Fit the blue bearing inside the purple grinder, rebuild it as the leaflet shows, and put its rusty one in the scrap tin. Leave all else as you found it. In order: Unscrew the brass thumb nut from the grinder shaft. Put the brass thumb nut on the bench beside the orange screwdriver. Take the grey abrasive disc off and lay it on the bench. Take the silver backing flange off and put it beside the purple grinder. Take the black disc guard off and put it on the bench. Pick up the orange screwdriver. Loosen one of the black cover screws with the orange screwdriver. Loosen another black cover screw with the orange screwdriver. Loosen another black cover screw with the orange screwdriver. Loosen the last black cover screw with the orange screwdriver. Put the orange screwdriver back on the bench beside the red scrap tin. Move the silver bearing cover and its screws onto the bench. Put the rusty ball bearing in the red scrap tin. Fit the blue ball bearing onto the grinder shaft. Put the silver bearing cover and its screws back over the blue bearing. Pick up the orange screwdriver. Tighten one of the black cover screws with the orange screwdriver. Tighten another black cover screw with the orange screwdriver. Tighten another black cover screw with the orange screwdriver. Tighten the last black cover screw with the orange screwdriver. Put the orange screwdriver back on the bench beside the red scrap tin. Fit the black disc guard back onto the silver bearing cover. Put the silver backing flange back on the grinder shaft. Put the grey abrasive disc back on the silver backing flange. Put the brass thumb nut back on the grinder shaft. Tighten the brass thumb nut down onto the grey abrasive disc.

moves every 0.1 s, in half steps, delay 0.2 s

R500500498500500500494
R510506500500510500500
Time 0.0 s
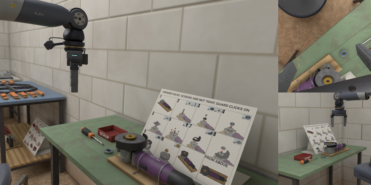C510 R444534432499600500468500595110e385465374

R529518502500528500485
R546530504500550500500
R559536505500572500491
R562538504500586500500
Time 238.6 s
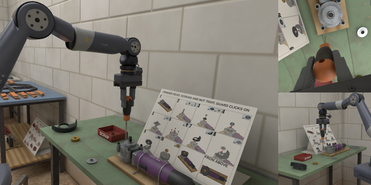C510 R491547453501600499432500427031e424480403

R512444417500458500500
R514470407498452500500
R510506416498454500500
R508534435498462500500
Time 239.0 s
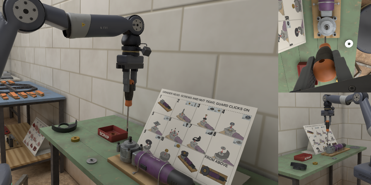C510 R494532435501600499460500409031e421476394

R506540462500474500500
R502534483500486500500
R499518494
R500506498500498500500
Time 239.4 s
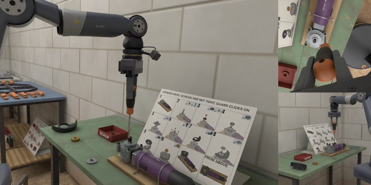C510 R496539426501600500479500402031e420475390

hold
hold
R498498498
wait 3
R500504500
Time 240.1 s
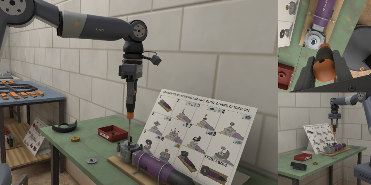C510 R496541426501600499480500402031e420475390

R502510500502500502500
R502516500
R500518498500508500500
R497510497500548500500
R497504495500592500500
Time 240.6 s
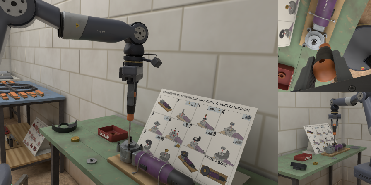C510 R496544426500600500479500402031e421475391

R499504494500614500500
R499502496500616500500
R497502495502616500500
R497502495502618500500
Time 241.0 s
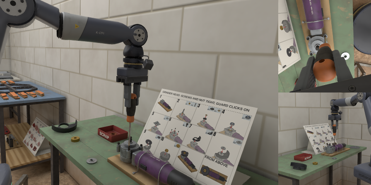C510 R496544426500600500423500436031e420475390

R497502497502616500500
R498502498500618500500
R496502499500618500500
R496502499502618500500
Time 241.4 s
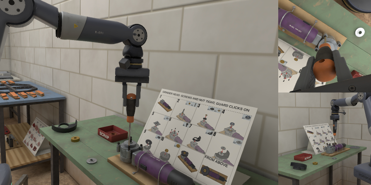C510 R495544425500600500402500519031e420475390

R496502499502618500500
R496502499502618500500
R498502500500618500500
R498502500500616500500
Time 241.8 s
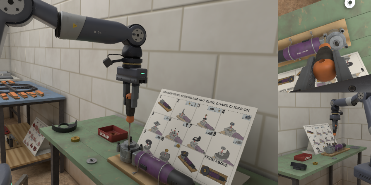C510 R494544426500600500463500593031e419474390

R498502502500616500500
R498502500502616500500
R500502500502618500500
R500502502500618500500
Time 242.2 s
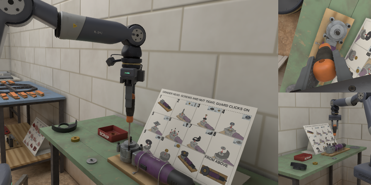C510 R494544426500600500538500593031e419474390

R500502502500616500500
R502502500500616500500
R502502498502618500500
R502502498500608500500
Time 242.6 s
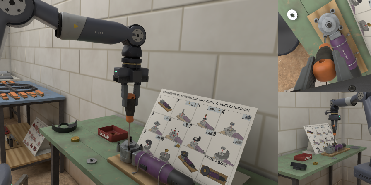C510 R495544427500600500598500518031e420475391

R500502498500568500500
R500502498500526500500
hold
hold
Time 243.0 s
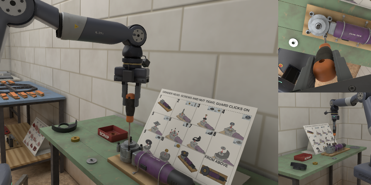C510 R495544427501600500594500467031e420475391

R500494498
R500486498500492500500
R498486498498450500500
R496492499498406500500
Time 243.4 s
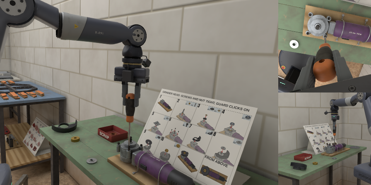C510 R495544427500600500594500467031e420475391

R496498499500388500500
R497498497500386500500
R497498495498384500500
R497498495498384500500
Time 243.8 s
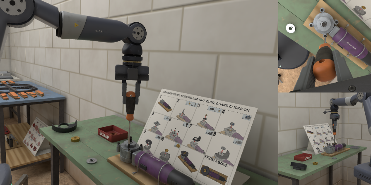C510 R495543427500600500594500534031e419474390

R497498495500382500500
R499498494500384500500
R499498494498382500500
R501500494498382500500
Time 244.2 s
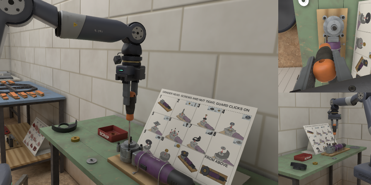C510 R494542426500600500524500597031e419474390

R501500496498384500500
R501498496500382500500
R502498498500384500500
R503498497500382500500
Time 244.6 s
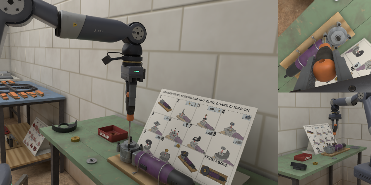C510 R495543426500600500449500586031e419474390

R502498498498384500500
R502498498498384498500
R502498500500382498500
R502498500500386500500
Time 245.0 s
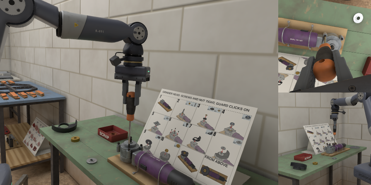C510 R495543425500600500401500514031e420475390

R502498502498386500500
R500498502498382500500
R500500502500382500500
R500500502500390500500
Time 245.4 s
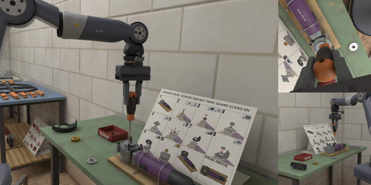C510 R496542426500600500425500434031e421475391

R498508500500434500500
R498514498500484500500
R499510496502544500500
R499504494502584500500
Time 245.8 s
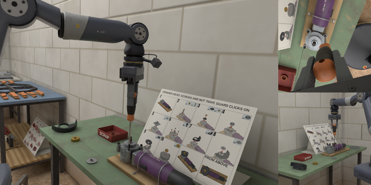C510 R496544426500600500478500402031e421475391

R499504496500564500500
R500504498500526500500
hold
hold
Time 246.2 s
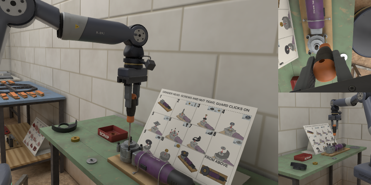C510 R496544426500600500441500420031e421475390

R500504498500550500500
R497504497500598500500
R497504495500616500500
R497504495502618500500
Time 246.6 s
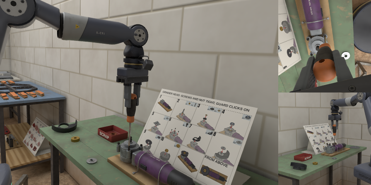C510 R496544426500600500416500446031e421475390

R497504497502620500500
R495504497500618500500
R496504499500618500500
R496504499500618500500
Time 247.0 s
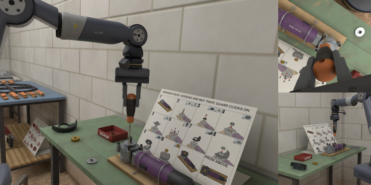C510 R495544425500600500402500519031e420474390

R496504499500620500500
R496504499502618500500
R498504500502620500500
R498502502500618502500
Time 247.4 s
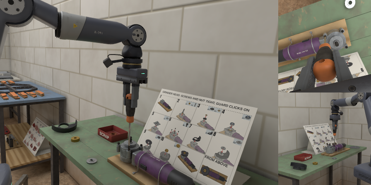C510 R494544426500600500453500588031e419474390

R498502502500618500500
R498504502502618500500
R500504500502620500500
R500502502502618500500
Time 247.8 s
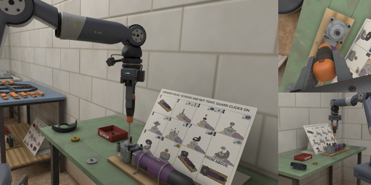C510 R494544426500600500538500593031e419474390

R500504502500618500500
R502504502500620500500
R502504500502618500500
R502502498502612500500
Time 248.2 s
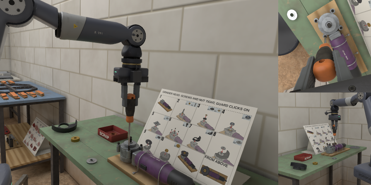C510 R495544427500600500595500530031e420475391

R502494498502572500500
R500486498500520500500
R498486498500456500500
R495494497500408500500
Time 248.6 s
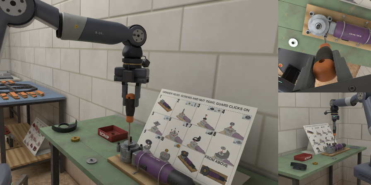C510 R495544427500600500595500468031e420475391

R495498497498388500500
R497498497498386500500
R497498497500384500500
R497498495500382500500
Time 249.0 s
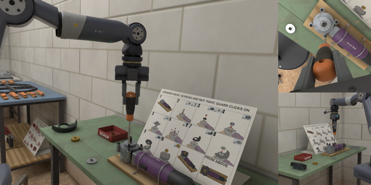C510 R495543427500600500594500534031e420474391

R497498495498384500500
R499498494498382500500
R499498494498384500500
R501498494500384500500
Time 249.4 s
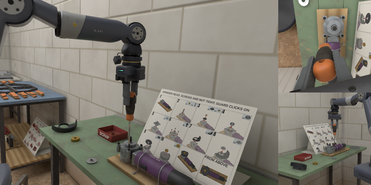C510 R494543426500600500523500597031e419474390

R501498496500384500500
R501498496498382500500
R501498496498384500500
R503500497500384500500
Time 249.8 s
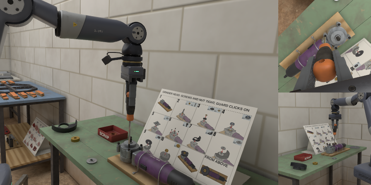C510 R495543425500600500439500579031e419474390

R503498497500386500500
R502498500500382498500
R502498500500384498500
R502498500498382500500
